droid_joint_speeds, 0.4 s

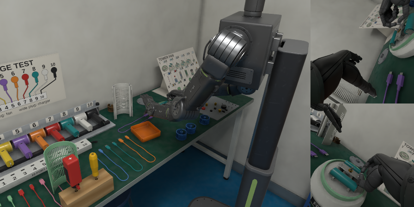R joints -9 16 -4 83 20 -9 6, 490 -269 854, 45 13 -88, 89 -10 44, 0, tips 14 31 90, 15 48 92, 5 37 59, -8 34 53, -18 33 48. L joints 22 -4 -41 45 -8 13 -1, 565 -94 885, 65 -27 -71, -40 68 -62, 81, tips 13 10 103, 18 -89 104, 3 -90 105, -11 -90 102, -24 -88 86. Torso joints 915. Base. Camera -105 964 1582, 43 -76 -48, -86 -51 2

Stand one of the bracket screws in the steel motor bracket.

[0.00, 0.00, 0.00, 0.00, 0.00, 0.00, 0.00, 1.00, 0.000, 0.000, 0.000, 0.000, 0.000, 0.000, 0.000, 0.000, 0.000, 0.000, 0.000, 0.000, 0.000, 0.000, 0.000, 0.00, 0.00, 0.00, 0.00, 0.00, 0.00, 0.00, 0.00, 0.000, 0.000, 0.000, 0.000, 0.000, 0.000, 0.000, 0.000, 0.000, 0.000, 0.000, 0.000, 0.000, 0.000, 0.000, 0.000, 0.000, 0.000, 0.000]
